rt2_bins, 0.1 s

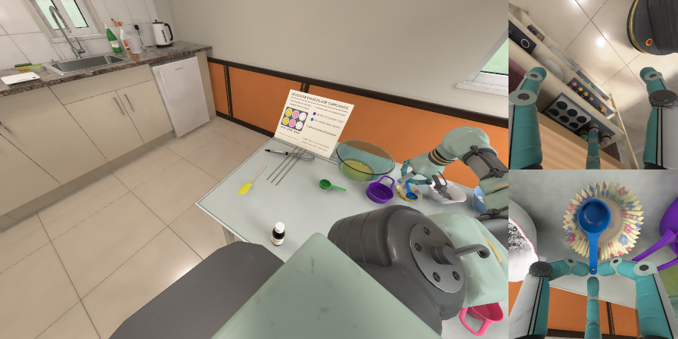R 49 -817 30, 18 -19 -97, 95 28 13, 14, tips 0 -15 132, 13 7 133, -14 7 133. L 66 621 141, 0 0 -100, -1 -100 0, 142, tips 0 82 147, 71 -41 147, -71 -41 147. Base. Head -40 45. Camera 82 -53 549, 54 -46 -70, -64 -77 0

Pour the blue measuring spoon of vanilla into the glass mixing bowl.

0 128 128 128 128 128 128 245 128 129 128 127 128 128 129 128 128 128 128 128 128 128 128 0 128 128 128 128 128 128 128 128 128 128 128 128 128 128
